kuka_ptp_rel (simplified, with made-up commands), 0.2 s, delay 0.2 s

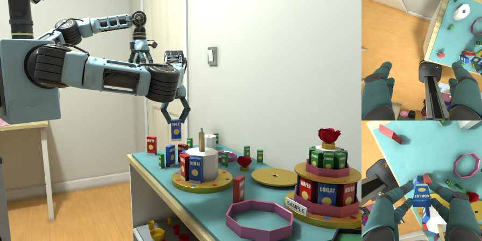R joints 76 30 -67 85 76 -104 85, 529 -138 191, 0 0 -100, 83 -56 0, 28, tips 19 -23 131, 19 22 131, -19 25 132, -19 -25 132. L joints 124 19 -116 55 -56 98 -58, 569 164 370, 0 0 -100, 0 -100 0, 112, tips 19 66 131, 19 -66 131, -19 -66 131, -19 66 131. Torso joints 667. Base. Camera -187 -1073 398, 61 77 -18, 78 -62 -2

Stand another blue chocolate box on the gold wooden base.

R: PTP_REL {A1 -1.26, A2 3.42, A3 1.04, A4 -3.32, A5 -0.99, A6 1.31, A7 -0.34}
R: GRIP(28.7)
R: SET_middle({middle_x 0.0, middle_y -1.0, middle_z -1.0})
R: SET_ring({ring_x 0.0, ring_y 1.0, ring_z 0.0})
L: PTP_REL {A1 -0.03, A2 -0.02, A3 0.00, A4 -0.07, A5 0.00, A6 0.01, A7 -0.04}
